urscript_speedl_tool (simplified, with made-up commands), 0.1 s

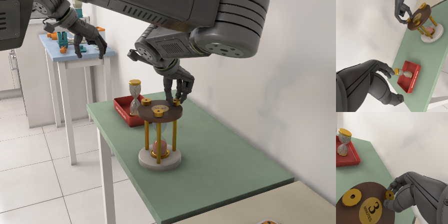R 24 358 837, 0 100 0, 64 0 77, 20, tips 13 23 104, 20 56 105, 5 55 105, -8 35 48, -18 35 43. L -238 288 1030, -3 95 31, -100 0 -9, 50, tips 13 -7 105, 20 -71 106, 5 -70 105, -8 -34 56, -18 -32 50. Base. Camera 533, 0 42 91, 100 -1 0

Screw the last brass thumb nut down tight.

right: speedl(in_tool([0.000, 0.000, 0.000, 0.00, 0.00, 0.00]), a=5)
right: rq_move(241)
right: set_thumb([0.000, 0.000, 0.000])
right: set_index([0.000, 0.000, 0.000])
right: set_middle([0.000, 0.000, 0.000])
right: set_ring([0.000, 0.000, 0.000])
right: set_little([0.000, 0.000, 0.000])
left: speedl(in_tool([0.000, 0.000, 0.000, 0.00, 0.00, 0.00]), a=5)
left: rq_move(95)
left: set_thumb([0.000, 0.000, 0.000])
left: set_index([0.000, 0.000, 0.000])
left: set_middle([0.000, 0.000, 0.000])
left: set_ring([0.000, 0.000, 0.000])
left: set_little([0.000, 0.000, 0.000])
set_base([0.000, 0.000, 0.00])
